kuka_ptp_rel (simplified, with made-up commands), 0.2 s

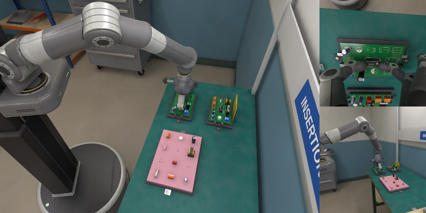R joints 18 64 38 84 -61 55 -48, 690 77 30, 2 2 -100, 35 94 3, 30, tips 0 -29 157, 30 120 161, 0 25 160, -30 120 161. Torso joints 815. Camera 539 -675 811, 2 69 -73, 100 -8 -4

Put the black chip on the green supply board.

PTP_REL {A1 0.09, A2 -0.35, A3 0.11, A4 0.17, A5 0.13, A6 0.19, A7 -0.13}
GRIP(15.3)
